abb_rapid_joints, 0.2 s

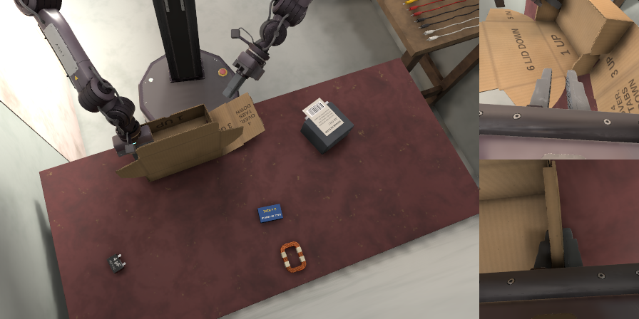R joints 34 23 -54 58 -32 -37 65, 592 -149 842, 39 9 -92, 23 -97 0, 9. L joints 52 66 -102 107 7 1 -30, 471 138 1000, 54 -66 -52, -36 38 -85, 18. Torso joints 916. Base. Camera 1031 51 1975, -34 8 -94, 15 99 3
T_ROB_R: MoveAbsJ [34.1,22.8,-54.0,58.5,-32.2,-36.9,64.6], vmax, fine, tool0;
T_ROB_R: g_MoveTo 9.1;
T_ROB_L: MoveAbsJ [52.2,66.5,-102.3,107.3,7.1,0.9,-30.2], vmax, fine, tool0;
T_ROB_L: g_MoveTo 18.4;
Set_torso [916.4];
Set_base [0.0,0.0,0.0];

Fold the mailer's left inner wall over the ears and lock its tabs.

T_ROB_R: MoveAbsJ [33.7,22.7,-54.5,58.0,-30.6,-36.1,64.2], vmax, fine, tool0;
T_ROB_R: g_MoveTo 0.0;
T_ROB_L: MoveAbsJ [48.4,67.8,-99.2,109.7,8.9,-6.3,-12.8], vmax, fine, tool0;
T_ROB_L: g_MoveTo 13.4;
Set_base [-0.2,0.0,0.0];
